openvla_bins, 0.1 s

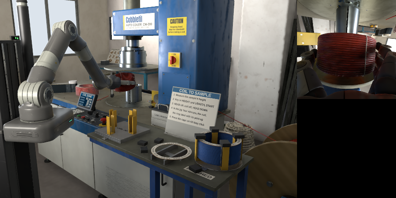R -192 -119 1909, 38 -5 92, -93 -7 37, 152, tips 0 -94 169, 30 89 175, 0 92 174, -30 93 174. Base. Camera 496, -1 -97 -23

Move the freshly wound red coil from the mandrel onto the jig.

122 129 114 123 128 130 247 128 128 128 128 128 128 128 128 128 128 128 128 128 128 128
